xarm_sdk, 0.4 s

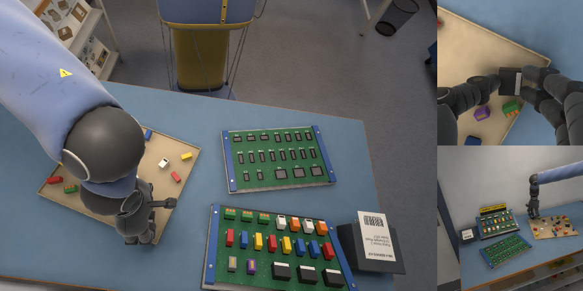R 890 -230 59, 1 0 -100, 99 -11 1, 24, tips 0 -24 176, 15 23 178, -15 23 178. Camera 986 -111 657, -42 13 -90, 12 99 9
arm.set_servo_cartesian([889.8, -229.9, 58.9, 179.4, 0.0, 83.9])
arm.set_gripper_position(134)
arm.move_thumb(0.0, -23.6, 176.0)
arm.move_index(15.2, 22.8, 178.1)
arm.move_middle(-15.2, 23.0, 178.1)

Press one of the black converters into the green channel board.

arm.set_servo_cartesian([889.4, -229.9, 64.2, 179.6, 0.1, 83.9])
arm.set_gripper_position(53)
arm.move_thumb(0.0, -4.1, 168.2)
arm.move_index(15.2, 6.1, 172.6)
arm.move_middle(-15.2, 6.3, 172.7)
